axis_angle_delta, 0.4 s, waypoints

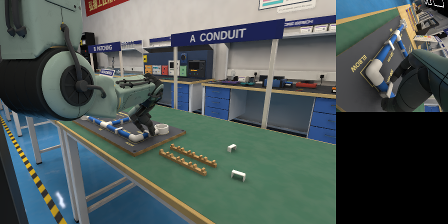R 320 367 47, 41 20 -89, -37 93 4, 27, tips 19 24 148, 20 87 150, 8 53 78, -13 51 69. Camera 90 -350 337, 40 87 -27, 91 -42 -1

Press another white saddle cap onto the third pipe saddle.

position: 2.1 -1.9 5.6; rotation: 0.35 -0.15 0.92 0.3; gripper: 3.0; thumb: 0.1 -0.1 0.0; index: -0.1 0.4 0.0; middle: -0.1 0.0 1.1; ring: 0.0 -0.3 1.0
